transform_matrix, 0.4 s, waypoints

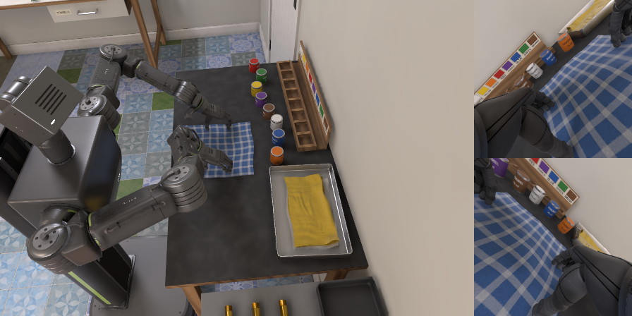R 403 200 17, 2 -1 -100, 100 0 2, 71, tips 13 -2 105, 18 81 106, 3 81 105, -11 82 102, -23 80 90. L 404 392 17, 2 0 -100, -100 1 -2, 70, tips 13 2 105, 18 -81 105, 3 -81 105, -11 -82 102, -23 -81 89. Base. Camera 501 -534 998, -2 62 -79, 100 -3 -5
right matrix: 0.003 1.000 0.019 0.403 1.000 -0.003 -0.005 0.200 -0.005 0.019 -1.000 0.017; gripper: 0.071; thumb: 0.013 -0.002 0.105; index: 0.018 0.081 0.106; middle: 0.003 0.081 0.105; ring: -0.011 0.082 0.102; little: -0.023 0.080 0.090
left matrix: -0.013 -1.000 0.020 0.404 -1.000 0.013 -0.002 0.392 0.002 -0.020 -1.000 0.017; gripper: 0.070; thumb: 0.013 0.002 0.105; index: 0.018 -0.081 0.105; middle: 0.003 -0.081 0.105; ring: -0.011 -0.082 0.102; little: -0.023 -0.081 0.089
base: 0.000 0.000 0.000

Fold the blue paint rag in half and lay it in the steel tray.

right matrix: 0.003 1.000 0.020 0.403 1.000 -0.003 -0.004 0.200 -0.004 0.020 -1.000 0.012; gripper: 0.070; thumb: 0.013 -0.002 0.104; ring: -0.011 0.082 0.103; little: -0.023 0.082 0.089
left matrix: -0.013 -1.000 0.020 0.404 -1.000 0.013 -0.002 0.392 0.002 -0.020 -1.000 0.012; middle: 0.003 -0.080 0.105; ring: -0.010 -0.082 0.102; little: -0.023 -0.082 0.089
